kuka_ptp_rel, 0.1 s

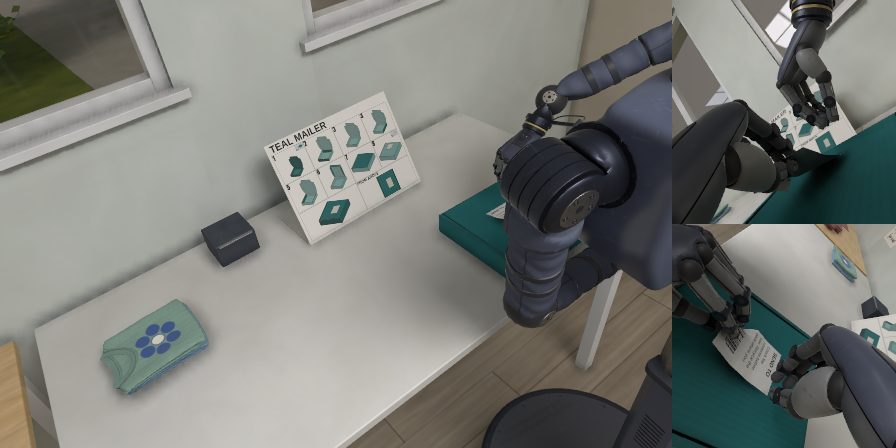R joints 88 40 -118 96 130 -36 -72, 462 -89 121, -1 7 -100, -14 99 7, 3, tips 15 38 125, 21 56 126, 4 56 126, -12 56 122, -27 59 110. L joints 8 -6 -83 79 -87 -104 91, 374 -62 104, 78 33 -52, -49 -18 -85, 0, tips 15 -42 124, 22 -52 125, 4 -55 125, -12 -48 121, -28 -51 109. Torso joints 782. Base. Camera -322 664 902, 74 -24 -63, -41 -90 -14

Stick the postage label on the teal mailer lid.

R: PTP_REL {A1 0.13, A2 -1.19, A3 -0.45, A4 -0.02, A5 -0.72, A6 0.74, A7 1.50}
R: GRIP(2.9)
